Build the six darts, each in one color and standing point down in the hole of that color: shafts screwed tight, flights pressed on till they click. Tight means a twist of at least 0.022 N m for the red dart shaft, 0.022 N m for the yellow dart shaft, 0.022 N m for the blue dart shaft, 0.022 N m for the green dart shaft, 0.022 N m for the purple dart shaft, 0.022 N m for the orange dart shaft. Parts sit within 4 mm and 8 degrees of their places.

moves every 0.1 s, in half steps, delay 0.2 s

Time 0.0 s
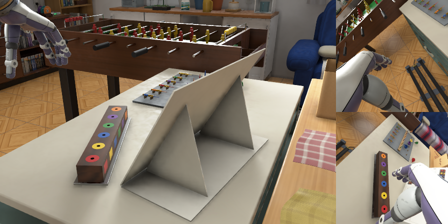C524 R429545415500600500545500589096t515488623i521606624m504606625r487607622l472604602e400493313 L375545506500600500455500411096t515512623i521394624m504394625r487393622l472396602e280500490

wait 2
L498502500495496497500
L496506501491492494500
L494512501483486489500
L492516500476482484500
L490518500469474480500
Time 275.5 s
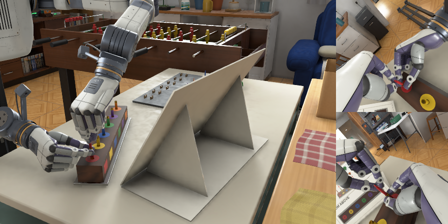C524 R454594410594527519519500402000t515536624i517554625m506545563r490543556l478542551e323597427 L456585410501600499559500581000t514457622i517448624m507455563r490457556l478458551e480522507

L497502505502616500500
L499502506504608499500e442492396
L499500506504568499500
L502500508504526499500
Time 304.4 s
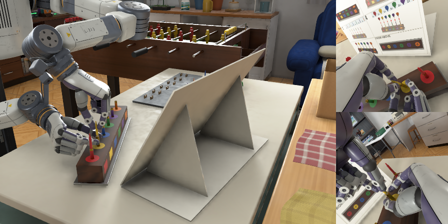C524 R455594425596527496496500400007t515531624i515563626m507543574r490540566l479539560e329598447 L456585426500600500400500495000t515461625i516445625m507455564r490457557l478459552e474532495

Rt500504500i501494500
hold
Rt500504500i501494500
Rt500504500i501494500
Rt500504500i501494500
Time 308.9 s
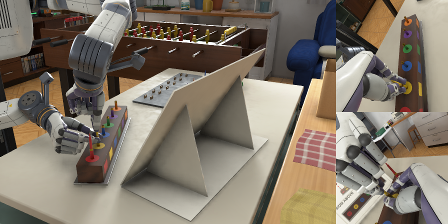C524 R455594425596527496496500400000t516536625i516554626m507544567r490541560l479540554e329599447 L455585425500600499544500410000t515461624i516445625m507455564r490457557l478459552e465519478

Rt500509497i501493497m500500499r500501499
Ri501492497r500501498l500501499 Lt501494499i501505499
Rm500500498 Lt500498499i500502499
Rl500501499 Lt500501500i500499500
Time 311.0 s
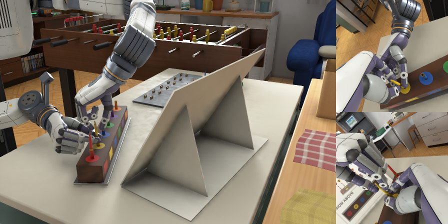C524 R455594425596527496496500400000t515537624i516554626m507545565r490542558l478541553e329598447 L456585425501600500600499507004t515467624i516440625m506456573r490459564l478460558e479521505

Re500506500 L498500500498412500500e510440547
L500498500498422500500
L500500500498432500500e497430507
L500500500498442500500
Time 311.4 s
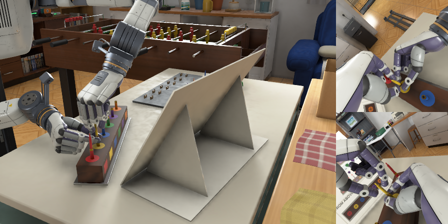C524 R455594425596527496496500400000t515537624i516554626m507545565r490542558l478541553e329598447 L456585425501600501561499579004t515467624i516440625m506457574r490460566l479461560e483512519

L498500502500448500500e495462497
L496500503500450502500e502508510
L498500500500442502500e508548521
L502500500500426500500e506570509
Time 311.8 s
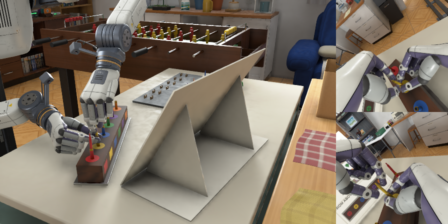C524 R455594425596527496496500400000t515537624i516554626m507545565r490542558l478541553e329598447 L456585426500600500522500598004t515467624i516440625m506457574r490460566l479461560e482501520

L502500500500412498500
L502498498500400498500
L500498498500390498500e488534431
L500500500500384498500e479526410
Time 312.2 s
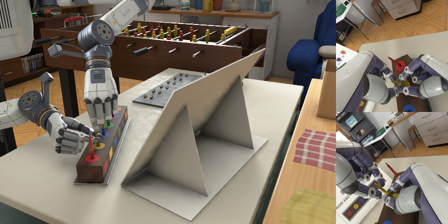C524 R455594425596527496496500400000t515537624i516554626m507545565r490542558l478541553e329599447 L456585426499600501472499596004t515467624i516440625m506457574r490460566l479461560e483512521

L500500500500384498500
L498500500502382500500e465528401
L496502501504382501500e459512400
L496502501504384499500e456488405
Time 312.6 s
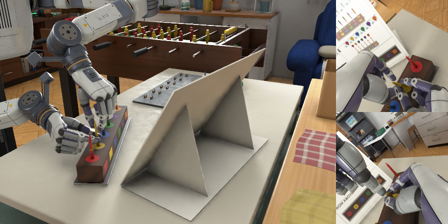C524 R455594425596527496496500400000t515537624i516554626m507545565r490542558l478541553e329598447 L456585426500600499412500547004t515467624i516440625m506457574r490460566l479461560e480518506

L498500500504386499500e456474415
L498498500502418500500e468480443
L498498500502466500500
L500500500502492500500
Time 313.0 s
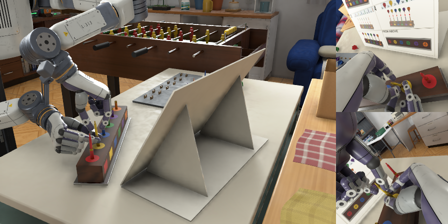C524 R455594425596527496496500400000t515537624i516554626m507545565r490542558l478541553e329598447 L456585426500600499406499467004t515467624i516440625m506457574r490460566l479461560e472518487

hold
hold
L500500498
R502500500 L500500498
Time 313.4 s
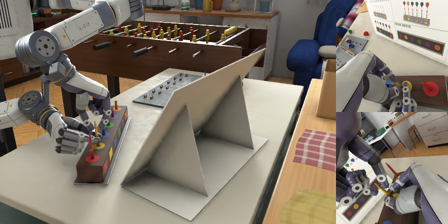C524 R455594425596527496496500400000t515537624i516554626m507545565r490542558l478541553e329598447 L456585426500600500412500453004t515467624i516440625m506457574r490460566l479461560e470517484

hold
hold
Rt499508498m500500499r500500499l500500499
hold
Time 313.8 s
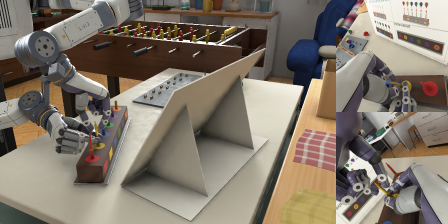C524 R455594425596527496496500400000t515537624i516554626m507545565r490542558l478541553e329598447 L456585426500600500412500453004t515467624i516440625m506457574r490460566l479461560e470517484

Lt500496500i500504500
hold
Lt500496500i500505500
Lt500496500i501505500
Lt500496500i501505500
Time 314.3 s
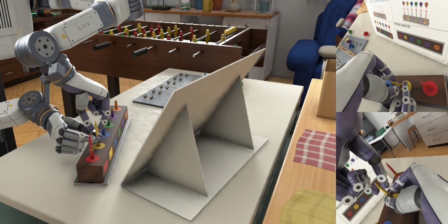C524 R455594425596527496496500400000t515537624i516554626m507545564r490542557l478541552e329598447 L456585426500600500412500453000t515464624i516442626m506457574r490460566l479461560e470517484

Lt500499499i500502499
Lt501495498i501506497m500500499r500500499l500500499
Lt501490496i501509496m500500497r500500497l500500497
Ll501500497
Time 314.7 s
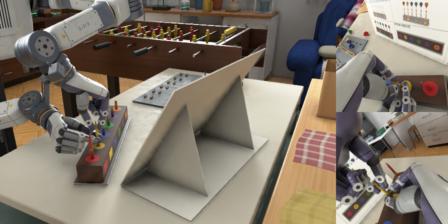C524 R455594425596527496496500400000t515537624i516554626m507545564r490542557l478541552e329598447 L456585426500600500412500453000t515463625i516445626m506457574r490460566l479461560e470517484

Lm500500497r500500497
L500498498500508500500m500500497r500500497l501499497
L502500498500546500500m500500497e515478521
L502500500500588500500m500500497r500500497
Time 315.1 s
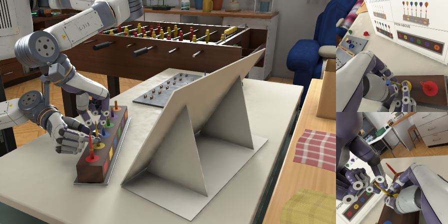C524 R455594425596527496496500400000t515537624i516554626m507545564r490542557l478541552e329598447 L456585426500600500412500453000t515462624i516446625m506456571r490460563l479461557e470517484

L502498502500610500500m500500497r500500497l500500498e535458562
L500500502500616500500
L502500500500616502500m500500497r500499497l500500498e536466586
L500500500500616502500
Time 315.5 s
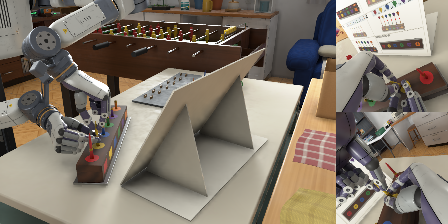C524 R455594425596527496496500400000t515537624i516554626m507545564r490542557l478541552e329598447 L456585425500600500400500502000t515462624i516446625m506456568r490460560l479460554e474512492

L500498500498618500500m500500497l500499499e528474596
L500500500498614500500
L502500500498608502500m500499498r499499499l500499499e508464560
L500500500498598502500
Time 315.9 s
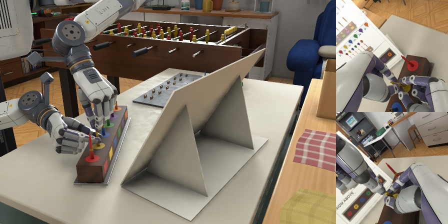C524 R455594425596527496496500400000t515537624i516554626m507545564r490542557l478541552e329599447 L456585425500600501434500575000t515462624i516446625m506456565r490459557l479460552e481506510

R500500498 L500500498498582502500e485428495
L502498498498560502500r500498499l500499499
L505498497498542502500e485458479
L504498497500536500500e502506502
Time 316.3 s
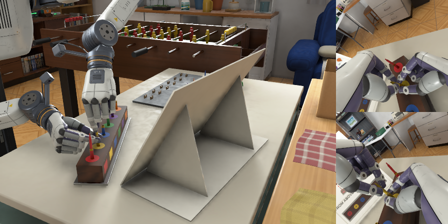C524 R455594425596527496496500400000t515537624i516554626m507545564r490542557l478541552e329599447 L456586426500600501499499600000t515462624i516446625m506455563r490459556l478459551e481495516

L504500497500536500500
L502500500500540500500
L500500500500546500500
L498500500500558500500
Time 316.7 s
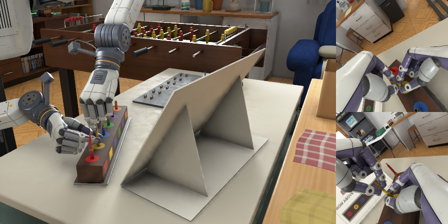C524 R455594425596527496496500400000t515537625i516554626m507545564r490542557l478541552e330598447 L456585425500600500527500596000t515462624i516446625m506455563r490457556l478458550e480494515

L498500500498570500500e505572497
L500500500498582500500
L500500498500598500500
L498500498500612500500e479540417
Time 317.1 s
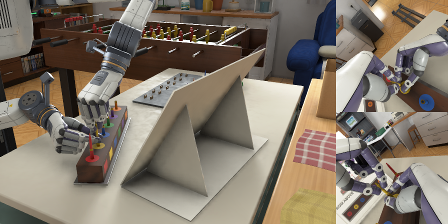C524 R455594425596527496496500400000t515537625i516554626m507545564r490542557l478541552e330598447 L456585425500600500562500578000t515462624i516446625m506455563r490457556l478458550e483510518

L498500498500616500500
L498498498500618498500e460508394
Re498500498 L498500498502618498500
Rt500506498i501495499m500500501 L500500500502618498500
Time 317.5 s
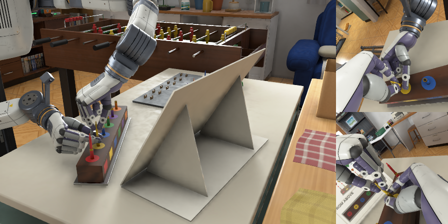C524 R455594425596527496496500400000t515537625i516554626m507545564r490542557l478541552e330598447 L456585425499600499599501515000t515462624i516446625m506455563r490457556l478458550e479519504

Ri501494498r500500501l501500501 L500500500502618498500e447492411
Rt500507498i501493498 L502498500501618496500
Rt500506498i501494498 L502498500501618496500e457478441
Rt500507498i501493498 L500498500501600496500
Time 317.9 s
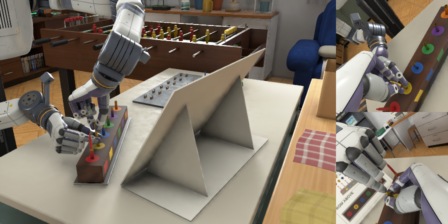C524 R455594425596527496496500400000t515537624i516554626m507545565r490542557l478541552e330598447 L455585425498600499578501438000t515462624i516446625m506455563r490457556l478458550e470519485

Rt500506498i501494498 L502498500501558496500
Rt500507498i501493498
Rt500508497
Rt500507498i501494498 Lt501494498i501508497
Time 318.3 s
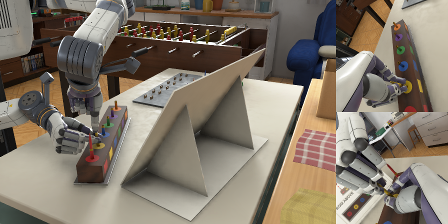C524 R455594425596527496496500400000t515537624i516554626m507545565r490542558l479541553e330598447 L455585425499600500523500403000t515462624i516446625m506455563r490457556l478458550e464516476

Rt500505498i501495498m500500501 Lt502497499i501504498r500500501l500500501
Rr500500501l500499501 Lt501498500i500503499m500500501
Rm500499502 Lt500499500i500501500
Ri501494498 Lt499500500i500499500m500500499r500500499l500500499
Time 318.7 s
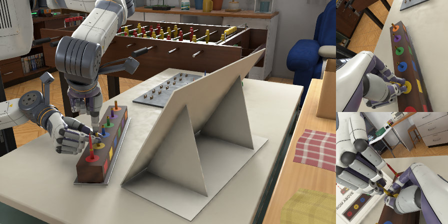C524 R455594425596527496496500400000t515537624i516554626m507545565r490542558l479541553e330598447 L455585425500600500523500403000t515462624i516446625m506455563r490457556l478458551e464516476

Rt500507498 Lt500502500i500498500m500500499
Rt500506498m500500499 Lt500503500i500497500
Rt499505499i500495499
Ri501494498m500501500 Li499497500m500500502r500501502l501501502
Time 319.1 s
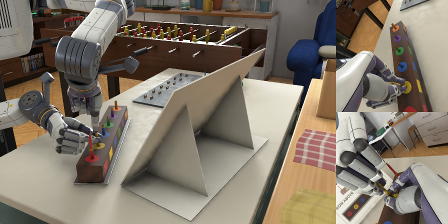C524 R455594425596527496496500400000t515537624i516554626m507544567r490542559l478540554e330598447 L456585425500600500523500403000t515464624i516444625m506455563r490457556l478458550e464516476

Ri501495499m500500501 Lt500501500m500503504r500501504l501501503
Rr500500501l501500501 L500500500500498500500t500501500m500500506r500503505l501502506
Rt500505498 L500500500500464500500i500499500m500502506r500501506l500501503e506502509
Rm500500501e498500498 L500500500500420500500i500499500m500500507l501501505
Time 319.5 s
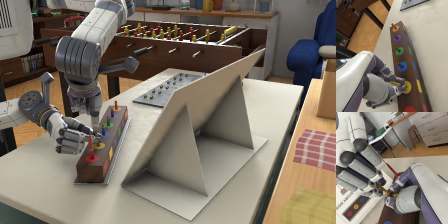C524 R455594425596527496496500400000t515537624i516554626m507544567r490542559l478540554e330598447 L456585425500600500523500403002t515466624i516441625m507457565r490458558l478459552e464516476

L500502500500392500500r500500504l501501504e532516546
Re500508500 L500502500500384502500m500499503
L502498500498382500500m500499502r500500502l500500502e551506579
L500502500498382500500r500500502l500500501
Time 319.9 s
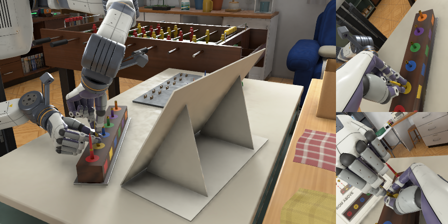C524 R455594425596527496496500400000t515537624i517554626m507544568r490542560l479540555e329598447 L456585425501600500571500430003t515466624i516439625m507457573r490460564l479461558e467518480

L502498500498384500500e550494602
L500500500498384502500
L500498500498382502500e536478607
Re498500500 L500498502498384500500
